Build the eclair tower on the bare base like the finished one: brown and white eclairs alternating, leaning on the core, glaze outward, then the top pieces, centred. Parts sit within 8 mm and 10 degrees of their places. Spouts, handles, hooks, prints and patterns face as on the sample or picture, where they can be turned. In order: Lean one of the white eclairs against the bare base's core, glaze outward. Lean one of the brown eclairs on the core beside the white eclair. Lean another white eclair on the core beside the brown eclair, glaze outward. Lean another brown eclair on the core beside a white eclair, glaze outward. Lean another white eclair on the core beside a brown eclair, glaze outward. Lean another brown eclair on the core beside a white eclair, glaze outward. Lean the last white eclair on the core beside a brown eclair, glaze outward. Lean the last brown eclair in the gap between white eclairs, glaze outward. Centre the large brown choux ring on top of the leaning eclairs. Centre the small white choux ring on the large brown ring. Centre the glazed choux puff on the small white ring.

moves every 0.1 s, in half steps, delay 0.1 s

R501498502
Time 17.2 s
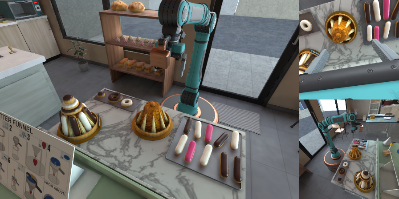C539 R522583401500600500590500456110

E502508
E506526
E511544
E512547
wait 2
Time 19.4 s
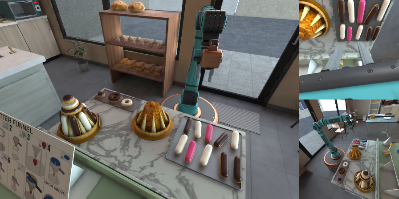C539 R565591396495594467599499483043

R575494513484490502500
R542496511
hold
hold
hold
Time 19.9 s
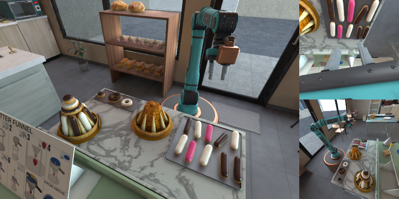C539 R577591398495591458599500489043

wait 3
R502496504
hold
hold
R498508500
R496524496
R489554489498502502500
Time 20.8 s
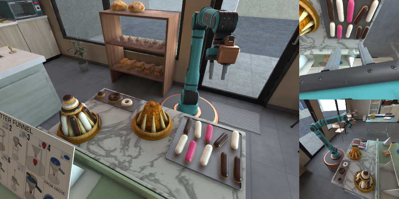C539 R577590398496591458599500489043

R482584482494506503500
R477618474488510503500
R472644471482514504500
R472662471476516505500
R474670474473518506500
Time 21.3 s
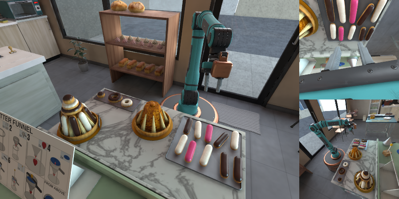C539 R574608394493589454599501485043

R478674477471518507500
R482672483471516506500
R489660488475514506500
R494640493478510503500
R499606496
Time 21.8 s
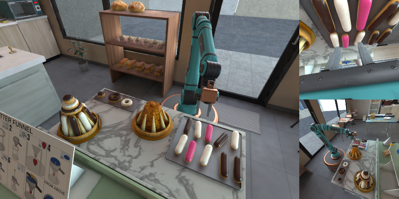C539 R569642389483578440596501473043

R500572500
R501538502
hold
hold
hold
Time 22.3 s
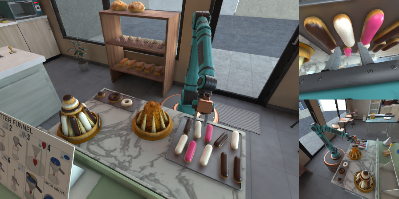C539 R569657388481575436596500471043

hold
R501500502
R501504502
R501508502
R501512502
R501512502
R501512502
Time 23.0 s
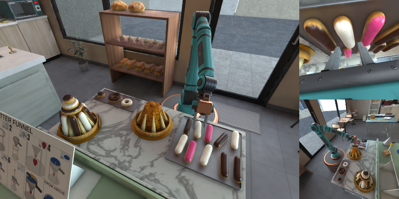C539 R569658388481575436596500471043

R501512502
R501512502
R501512502498500501500
R501512502
R501512502
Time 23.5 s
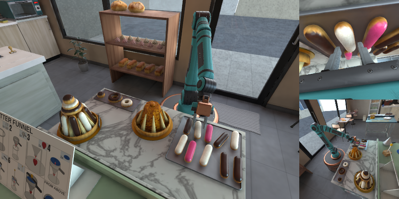C539 R569661388481575436596500471043

R501512502
R501512502
R501512502
hold
R501506502
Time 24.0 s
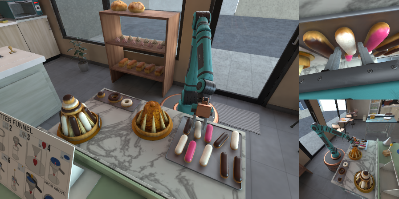C539 R569664389481574436596500471043

hold
hold
hold
hold
R501496502500500500485
hold
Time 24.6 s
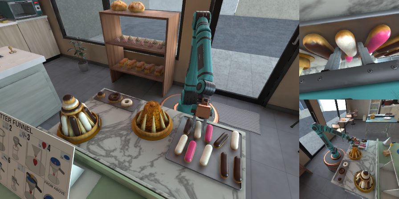C539 R569665389481574436596500471043

hold
hold
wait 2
R502490501
R500478500
R499454496
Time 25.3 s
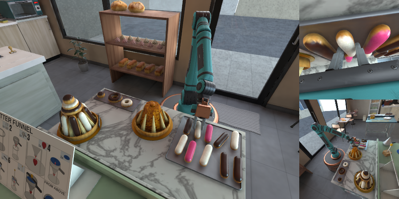C539 R569664389481574436596500471030

R491432490502502499500
R465410469506504492500
R435400444513508481500
R406406427526514463500
R387416423538522450500
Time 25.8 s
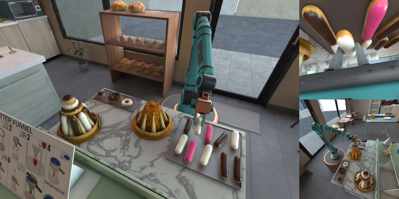C539 R564652385482577438595498469030

R374428431547526439500
R364434443551530437500
R355444460555532438500
R347450476560534442500
R341460497564536444500
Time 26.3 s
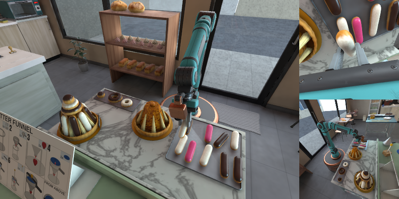C539 R540638371507594465583475449030

R337468516567536449500
R336478539569536452500
R337486558571534455500
R342496580571530461500
R351504594567526467500
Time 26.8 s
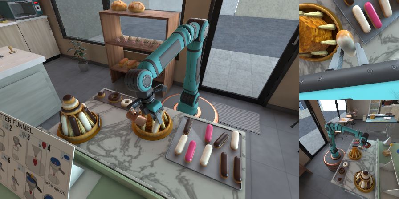C539 R509631374538593502558478421030

R379512596551518476500
R411518585534512485500
R449516561
R477512536
hold
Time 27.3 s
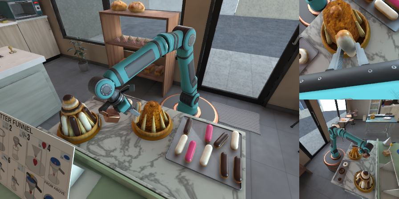C539 R485634390555580524545496411030

hold
hold
hold
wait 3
R504496500
hold
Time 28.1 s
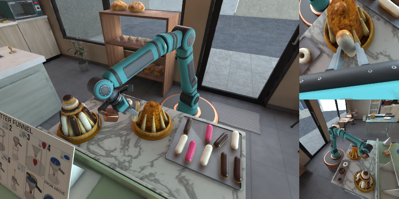C539 R484635392554580525545498411030

hold
R510498503
R515502505503500499500
R524510510504498496500
R529520514505498494500
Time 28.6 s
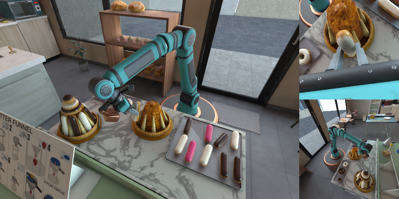C539 R485635392555580526545498411030

R529540514509498491500
R525558513509498491500
R516562508
R509556505
R504536502
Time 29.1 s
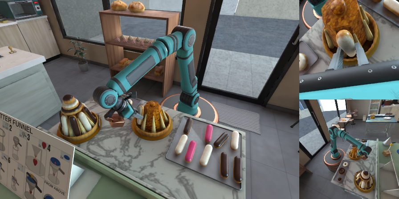C539 R490644394558575530546500411030

R502524501
hold
R502504501
hold
hold
